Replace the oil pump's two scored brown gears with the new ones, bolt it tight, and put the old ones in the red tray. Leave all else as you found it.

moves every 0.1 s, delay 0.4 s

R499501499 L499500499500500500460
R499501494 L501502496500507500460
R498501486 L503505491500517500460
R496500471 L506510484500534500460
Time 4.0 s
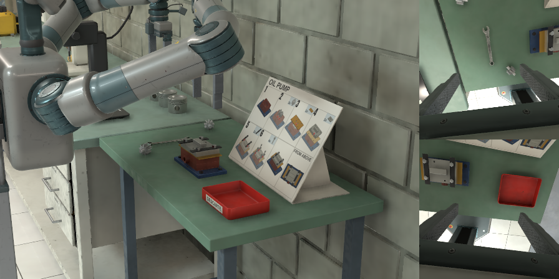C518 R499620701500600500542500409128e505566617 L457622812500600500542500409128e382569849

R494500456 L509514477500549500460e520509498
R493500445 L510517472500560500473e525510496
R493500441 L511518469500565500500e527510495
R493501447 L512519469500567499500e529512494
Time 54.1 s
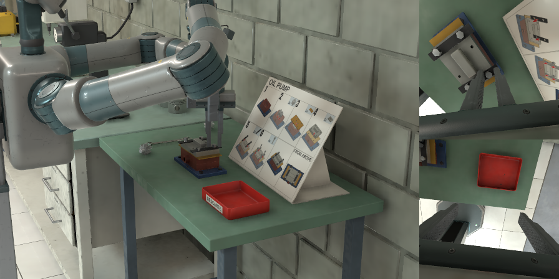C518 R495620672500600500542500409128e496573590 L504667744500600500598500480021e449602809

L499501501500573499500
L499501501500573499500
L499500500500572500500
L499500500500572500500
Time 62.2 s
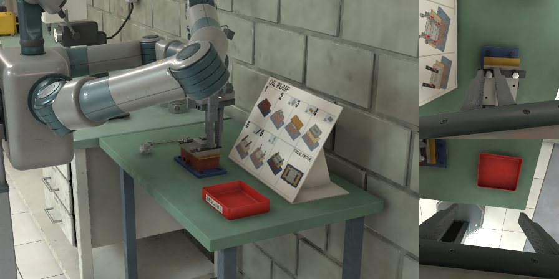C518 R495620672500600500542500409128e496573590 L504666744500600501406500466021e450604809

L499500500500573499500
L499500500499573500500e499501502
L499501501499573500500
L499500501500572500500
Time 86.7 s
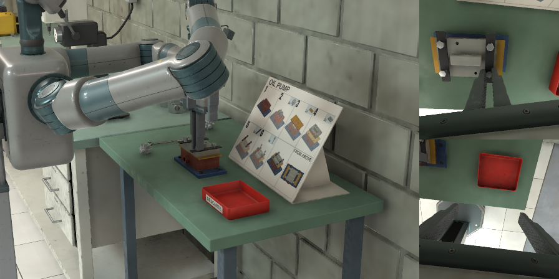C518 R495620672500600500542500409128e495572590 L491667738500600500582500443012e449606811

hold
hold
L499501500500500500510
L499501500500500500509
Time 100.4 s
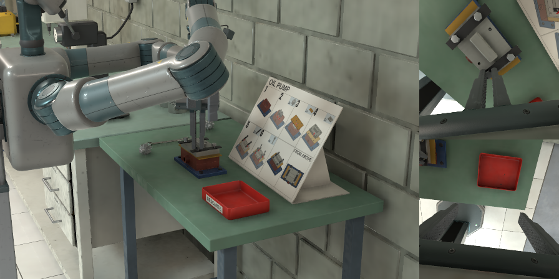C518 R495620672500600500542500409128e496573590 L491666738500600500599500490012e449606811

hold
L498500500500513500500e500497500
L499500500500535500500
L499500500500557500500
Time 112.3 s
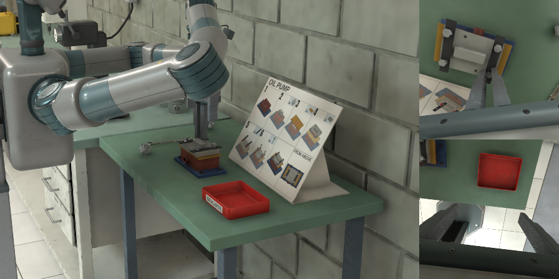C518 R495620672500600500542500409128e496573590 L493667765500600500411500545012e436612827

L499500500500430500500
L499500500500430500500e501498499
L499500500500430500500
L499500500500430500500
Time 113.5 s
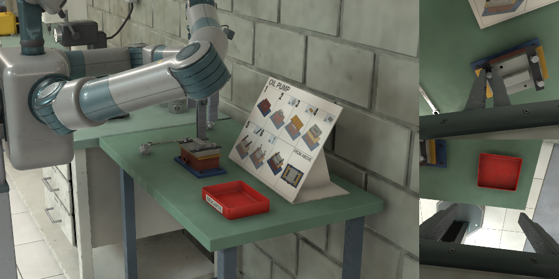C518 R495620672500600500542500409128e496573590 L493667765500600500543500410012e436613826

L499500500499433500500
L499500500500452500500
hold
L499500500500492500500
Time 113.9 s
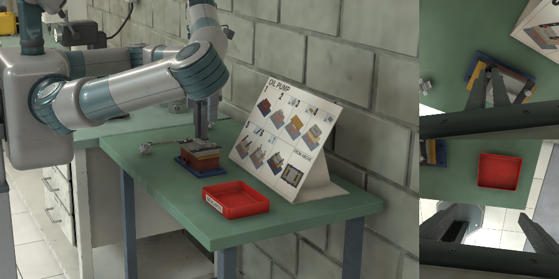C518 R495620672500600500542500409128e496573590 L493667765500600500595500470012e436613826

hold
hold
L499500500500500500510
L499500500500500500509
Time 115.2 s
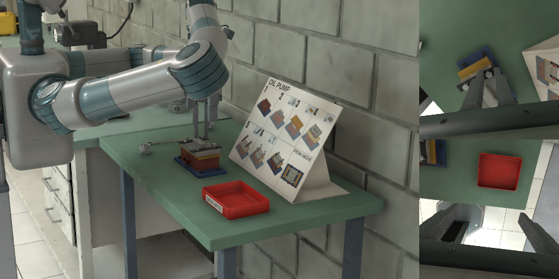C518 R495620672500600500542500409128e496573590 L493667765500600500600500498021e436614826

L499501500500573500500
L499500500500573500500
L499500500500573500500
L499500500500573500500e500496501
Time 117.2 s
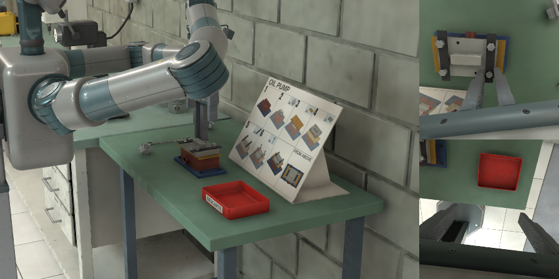C518 R495620672500600500542500409128e496573590 L493667765500600500456500590021e436612827

L499501500500520500479
L499501500
hold
L499501500499500500500
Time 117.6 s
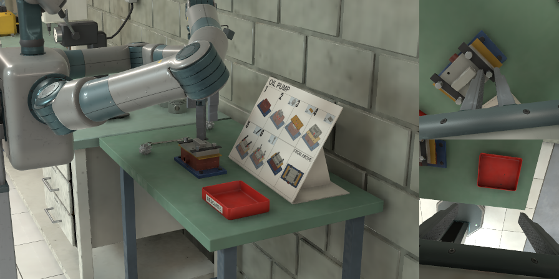C518 R495620672500600500542500409128e496573590 L493667765500600500534500594021e436612827

L499501500499497500500
L499500500499479500500e500497500
L499500500500457500500
L499500500500439500500
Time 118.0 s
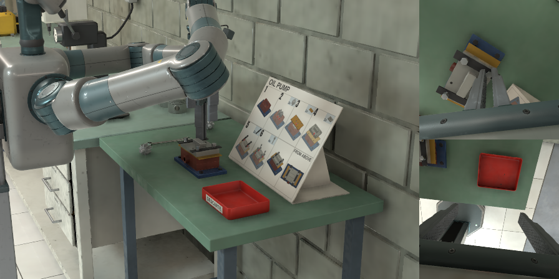C518 R495620672500600500542500409128e496573590 L493667765500600500539500592012e436612827

L499500500500432500500
L499500500501430500500e501500499
L499500500501429500500
L499500500501429500500
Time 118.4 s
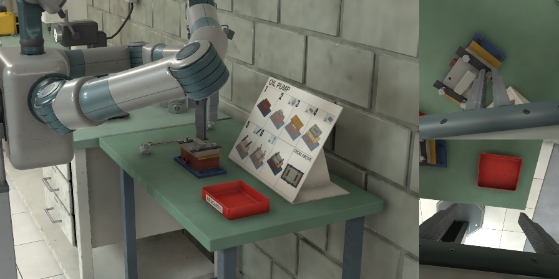C518 R495620672500600500542500409128e496572590 L493667765500600500511500599012e436612827

L499500500500429500500e501498499
L499500500500430500500
L499500500500430500500
L499500500500430500500
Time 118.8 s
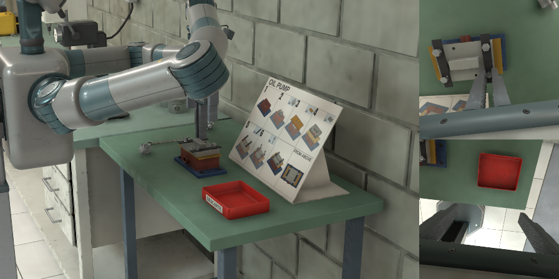C518 R495620672500600500542500409128e496572589 L493667765500600500435500576012e436612827

L499500500500429500500e501500499
L499500500500429500500
L499500500500429500500
L499500500500429500500
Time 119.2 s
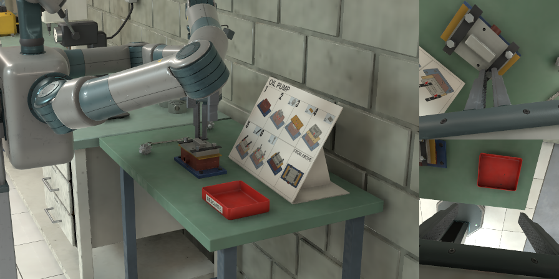C518 R495620672500600500542500409128e496572589 L493667765500600500400500503012e436612827

L499500500500430500500e502498498
L499500500500430500500
L499500500500430500500
L499500500500429500500
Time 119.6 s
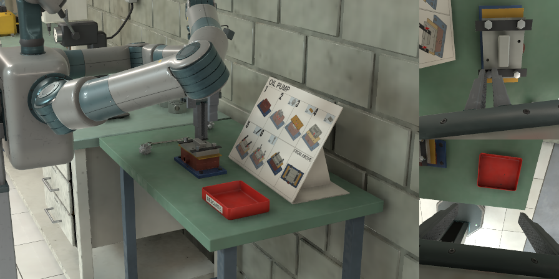C518 R495620672500600500542500409128e496572589 L493667765500600500439500421012e436613827

L499500500500429500500e501500499
L499500500500429500500
L499500500500429500500
L499500500500429500500
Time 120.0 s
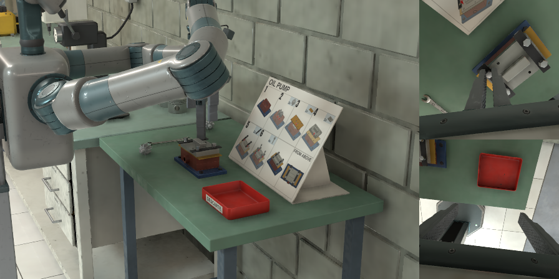C518 R495620672500600500542500409128e496572590 L493667765500600500506500400012e436613826

L499500500500430500500e500500500
L499500500500430500500
L499500500500446500500
L499501500500468500500
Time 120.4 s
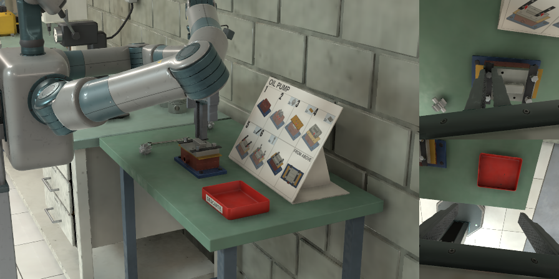C518 R495620672500600500542500409128e496573590 L493667765500600500578500438012e436613826

hold
hold
hold
L499501500500500500510
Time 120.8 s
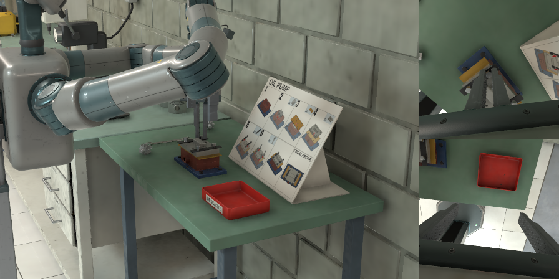C518 R495620672500600500542500409128e496573590 L493667765500600500600500507012e436613826

L499501500500500500509
hold
hold
L498500500500501500500
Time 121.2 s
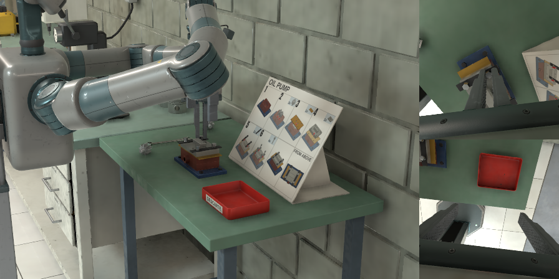C518 R495620672500600500542500409128e496573590 L493667765500600500599500512012e436614826

L498500500500517500500
L499500500500540500500
L499500500500560500500e500497500
L499500500499570500500
L499501500499572500500
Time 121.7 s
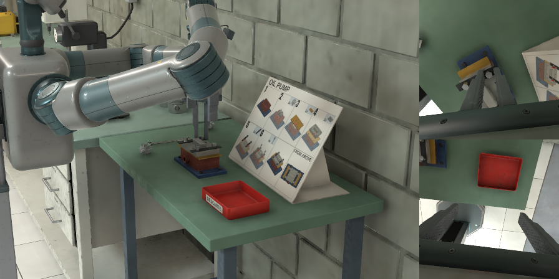C518 R495620672500600500542500409128e496573590 L493667765500600500600500508021e436614826

L499501501500573500500
L499501500500573499500
L499500500500573499500e500496501
L499500500500573500500
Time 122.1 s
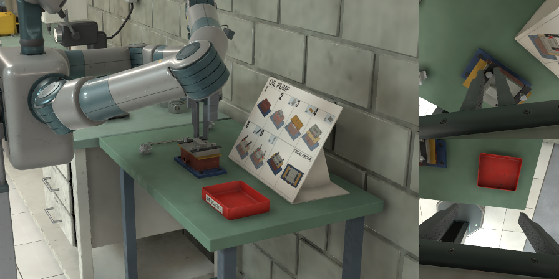C518 R495620672500600500542500409128e496572589 L493667765499600500579500438021e436613826

L499500501500572500500
L499499500500572500500
L499500500500572500500e499497501
L499501500500573500500
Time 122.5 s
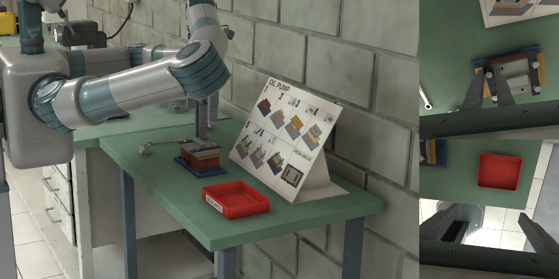C518 R495620672500600500542500409128e495573590 L493667765500600500505500400021e436613827

L499501500500573500500
L499502500500573500500
L499501500500573499500
L499500500500573499500e500497500
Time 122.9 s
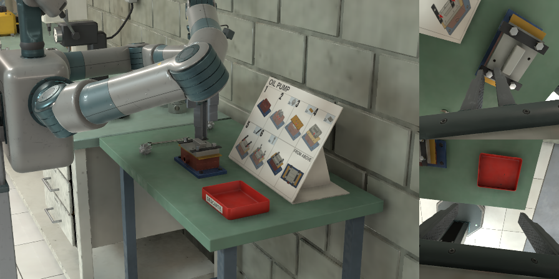C518 R495620672500600500542500409128e495573590 L493666765500600500428500430021e436612826

L499500500500573499500
L499500500500572500500
L499501500500572500500
L499501500500572500500
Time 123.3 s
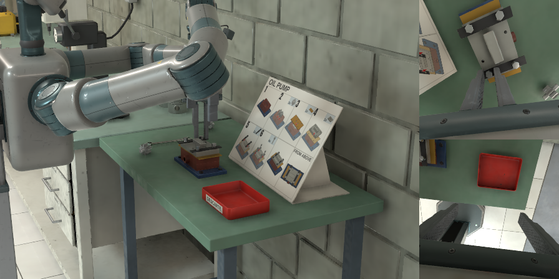C518 R495620672500600500542500409128e496573590 L493667765500600500400500498021e436612826

L499501500500573500500
L499500500500573500500e500497500
L499500500500568500500
L499500500499561500500
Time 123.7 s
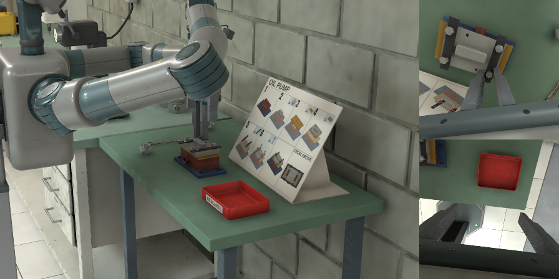C518 R495620672500600500542500409128e496573590 L493667765500600500441500581021e436612826

L498501500499545500500
L498501501500525500479
L499501501500510500500
hold
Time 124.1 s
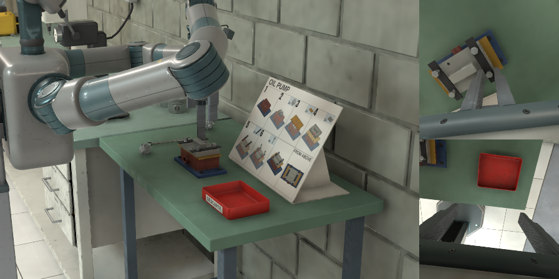C518 R495620672500600500542500409128e496572589 L493667765500600500509500600021e436611826

hold
hold
L499500500500485500500
L499500500500463500500
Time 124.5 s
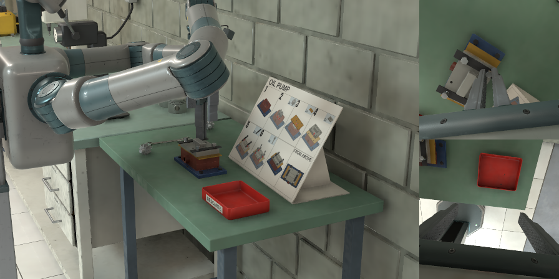C518 R495620672500600500542500409128e496572589 L493667765500600500540500592012e436612827

L499500500500443500500e501498499
L499500500500433500500
L499500500500430500500
L499500500501429500500
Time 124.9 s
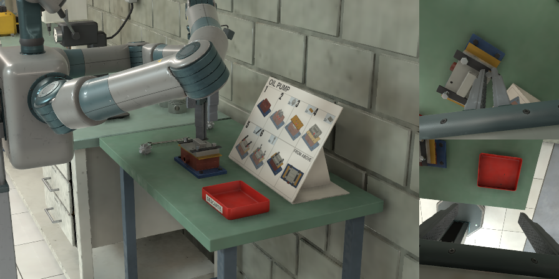C518 R495620672500600500542500409128e496572589 L493667765500600500532500595012e436612827

L499500500501429500500
L499500500501429500500e501499499
L499500500500430500500
L499500500500430500500
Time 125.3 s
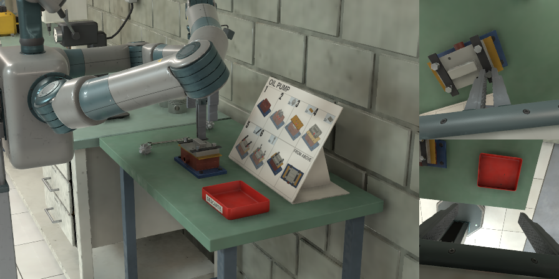C518 R495620672500600500542500409128e496572589 L493667765500600500448500585012e436612827

L499500500500430500500e500498501
L499500500500429500500
L499500500500429500500
L499500500500429500500
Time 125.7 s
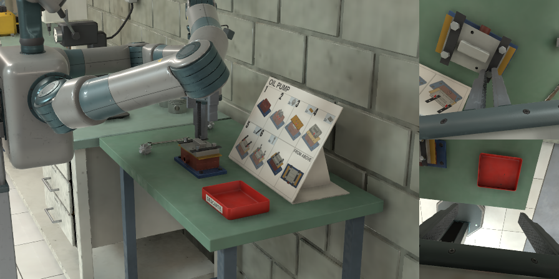C518 R495620672500600500542500409128e496572589 L493667765500600500402500519012e436612826

L499500500500429500500
L499500500500429500500
L499500500500430500500
L499500500500430500500e500498500
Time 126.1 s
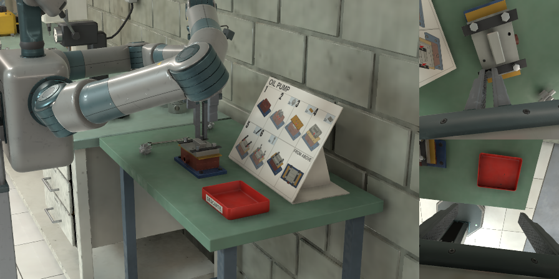C518 R495620672500600500542500409128e495573590 L493667765500600500414500449012e436612827

L499500500500430500500
L499500500500429500500
L499500500500429500500
L499500500500429500500
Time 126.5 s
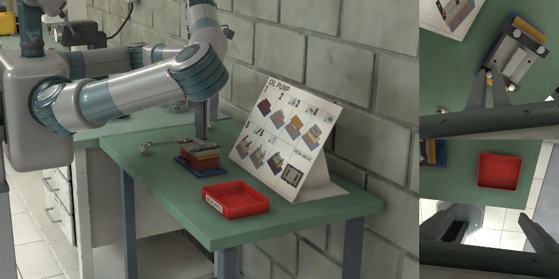C518 R495620672500600500542500409128e495573590 L493667765500600500479500402012e436613827

L499500500500429500500
L499500500500430500500e500498500
L499500500500430500500
L499500500500440500500
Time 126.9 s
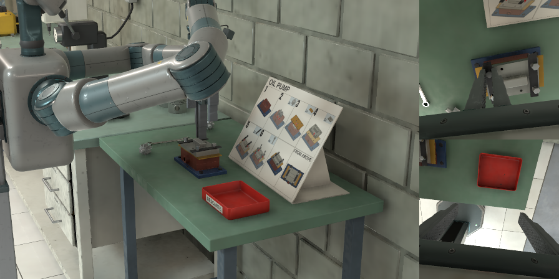C518 R495620672500600500542500409128e495573590 L493666765500600500559500419012e436613827

L499500500500461500500
hold
hold
hold
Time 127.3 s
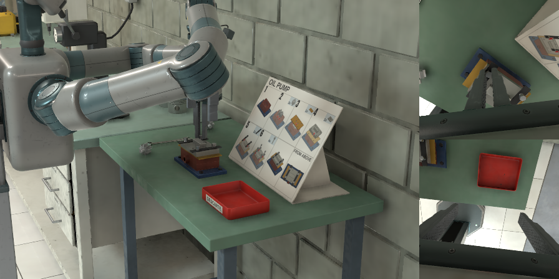C518 R495620672500600500542500409128e496573590 L493666765500600500600500497012e436613827

hold
L499501500500500500510
L499501500500500500509
hold
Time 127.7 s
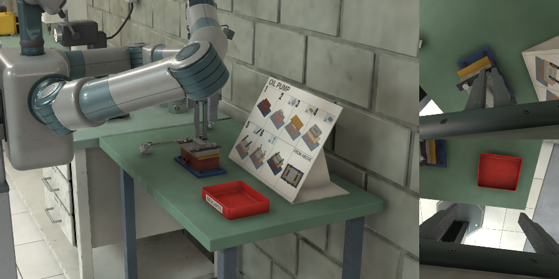C518 R495620672500600500542500409128e496573590 L493666765500600500599500512012e436613826

hold
L498500500500511500500
L498500500500533500500
L499500500500555500500
L499501501500568500500
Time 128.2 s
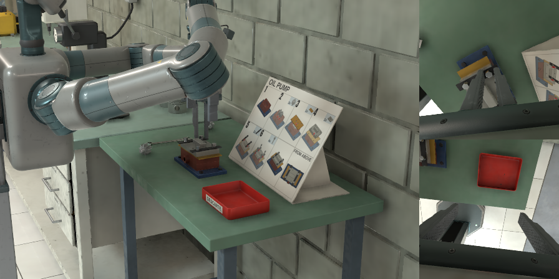C518 R495620672500600500542500409128e496573590 L493667765500600500599500512021e436613826

L499501501500572500500e500498500
L499501501500572500500
L499500500500572500500
L499500500500572500500
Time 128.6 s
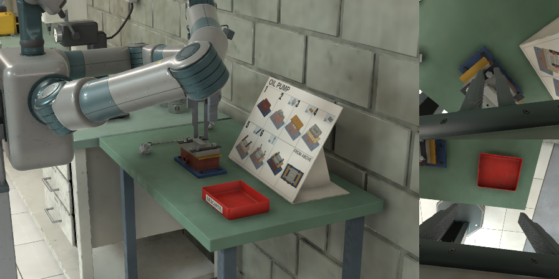C518 R495620672500600500542500409128e496573590 L493666765500600500596500472021e436613826

L499500500500573500500
L499500500500573500500e501496499
L499501500500573500500
L499500500500573500500
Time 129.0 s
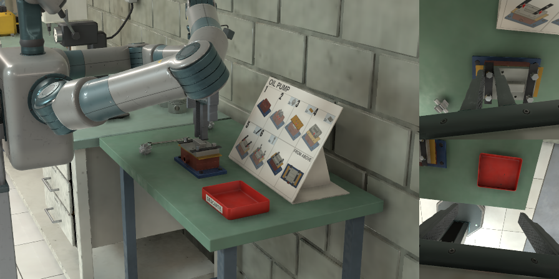C518 R495620672500600500542500409128e496572590 L493667765500600500543500409021e436613826

L499501500500573500500
L499500500500573500500
L499500500500572500500
L499500500500572499500
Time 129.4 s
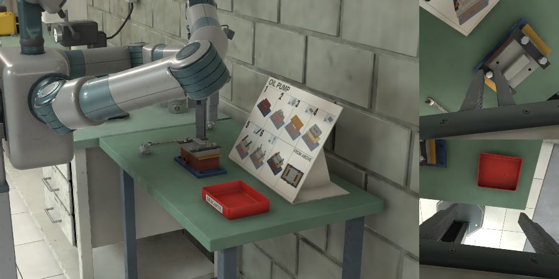C518 R495620672500600500542500409128e496572589 L493666765500600500450500414021e436612826

L499501500500572499500e499498501
Re501503502 L499501500500573500500
L499501500500573500500
L499500500500573500500e500499500
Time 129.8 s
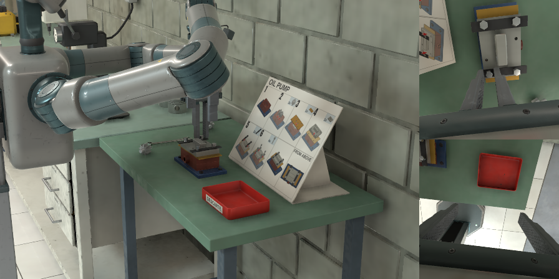C518 R495620672500600500542500409128e496572589 L493666765500600500402500481021e436612826

L499500500499573500500
L498500501499573500500
L498501500500572500500
L499501500500570499500e500498500
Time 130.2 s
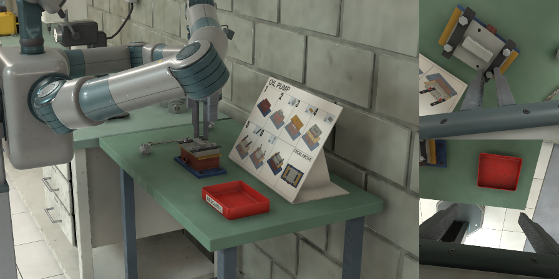C518 R495620672500600500542500409128e496573590 L493667765500600500421500562021e436612826

L499500500500563499500
L499500500500550500500
L499500501500531500500
L499501500500514500479
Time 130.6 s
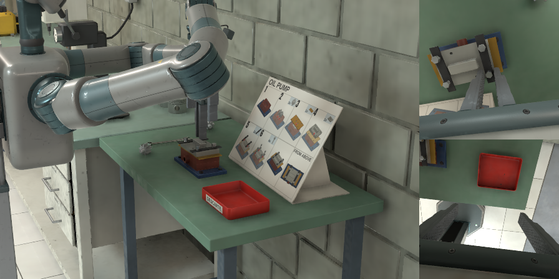C518 R495620672500600500542500409128e496573590 L493666765500600500484500599021e436612827

hold
hold
hold
L499501500500491500500
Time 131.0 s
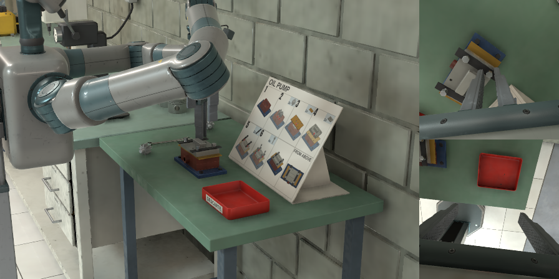C518 R495620672500600500542500409128e496573590 L493666765500600500539500592013e436611827

L499501500500470500500
L499501500500449500500e501499499
L499501500500435500500
L499501500500431500500
L499501500500430500500
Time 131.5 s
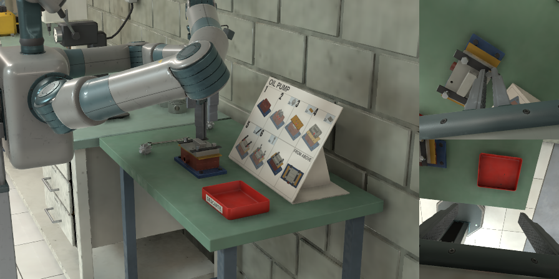C518 R495620672500600500542500409128e496573590 L493666765500600500535500594012e436612827

L499501500500430500500e501499499
L499501500500429500500
L499501500500429500500
L499501500500429500500
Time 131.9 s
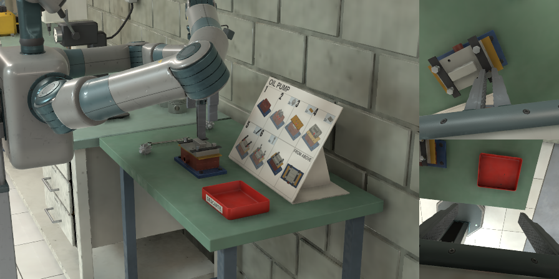C518 R495620672500600500542500409128e496573590 L493666765500600500454500589012e436612827

L499501500500430500500e501500499
L499501500500429500500
L499501500500429500500
L499501500500429500500
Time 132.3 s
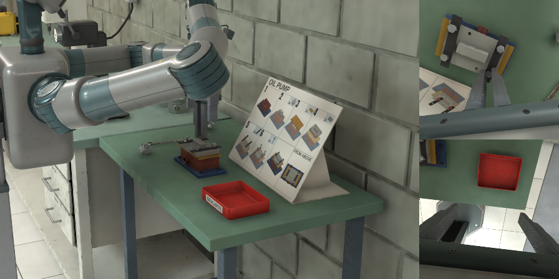C518 R495620672500600500542500409128e496573590 L493666765500600500406500535012e436612827

L499501500500430500500e501500499
L499501500500430500500
L499501500500429500500
L499501500500429500500e501499499
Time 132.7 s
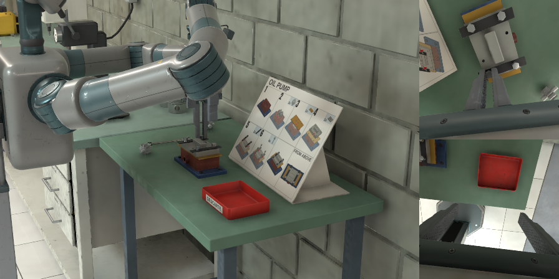C518 R495620672500600500542500409128e496573590 L493666765500600500411500454012e436612826

L499501500500429500500
L499501500500430500500
L499501500500430500500
L499501500500429500500e501499499
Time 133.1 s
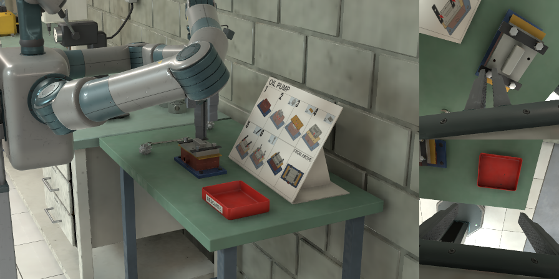C518 R495620672500600500542500409128e496573590 L493666765500600500474500404012e436612826

L499501500500429500500
L499501500500429500500
L499501500500430500500
L499501500500435500500
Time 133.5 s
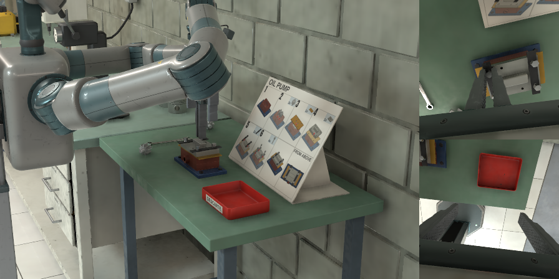C518 R495620672500600500542500409128e496573590 L493666765500600500562500421012e436613826

L499501500500455500500
L499501500500476500500
hold
hold
